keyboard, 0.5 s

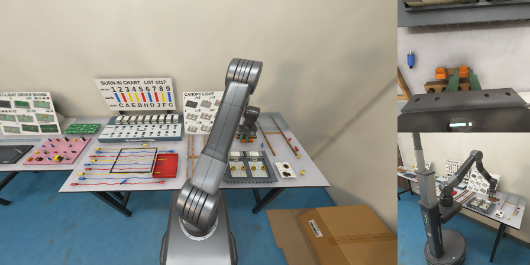R 309 683 614, 0 100 0, -100 0 -3, 23. Base. Head 0 45. Camera 709, 0 71 71, 100 0 0

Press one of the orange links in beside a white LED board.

> a4 r36 s6 x10
